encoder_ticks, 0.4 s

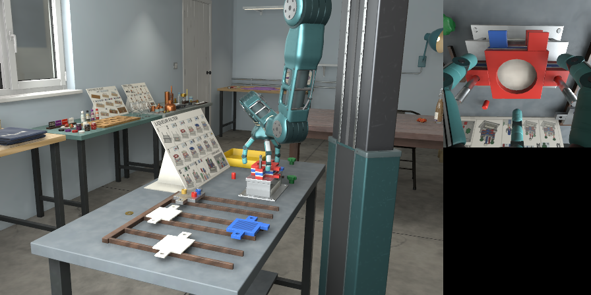R joints 79 4 105 -39 -95 -113, 78 -342 914, 0 0 -100, 90 44 0, 127, tips 0 -72 153, 62 36 152, -62 36 153. Torso joints 799. Base. Camera 555 1123 1316, -21 -95 -22, -98 21 1
2943,2091,3239,1606,968,766,127,0,-72,153,62,36,152,-62,36,153,799,0,0,2048

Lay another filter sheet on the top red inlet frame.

2810,2025,3364,1596,913,740,127,0,-72,153,62,36,153,-63,36,153,799,0,0,2048
